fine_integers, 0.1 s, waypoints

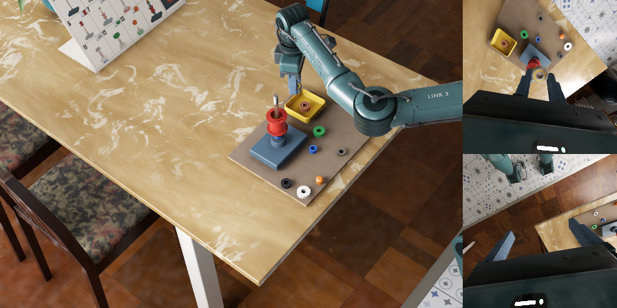R 286 40 364, 0 0 -100, 0 100 0, 110. L 517 453 288, 0 0 -100, -61 79 0, 31. Camera -449 1240 1573, 54 -32 -78, -60 -79 -9
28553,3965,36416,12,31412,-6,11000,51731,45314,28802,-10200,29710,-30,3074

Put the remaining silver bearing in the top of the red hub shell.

28572,3967,36352,11,31417,1,11000,56079,47381,29583,-9906,29704,100,0
